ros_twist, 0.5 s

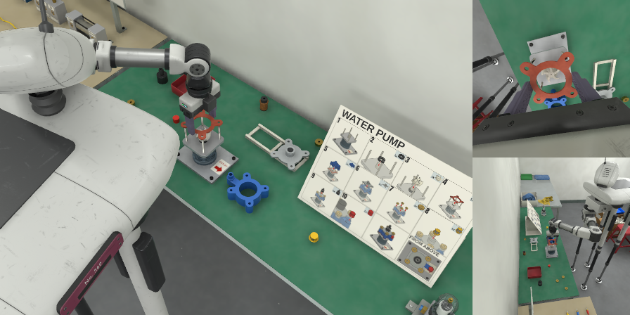R 623 19 162, -1 1 -100, 97 -23 -1, 75. Base. Camera -206 -543 1250, 55 30 -78, 47 -88 -1

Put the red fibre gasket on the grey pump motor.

twist: {linear: {x: -0.002, y: -0.002, z: -0.024}, angular: {x: 0.00, y: 0.00, z: 0.00}}
gripper: {position: 0.069}
cmd_vel: {linear: {x: 0.000, y: 0.000}, angular: {z: 0.000}}
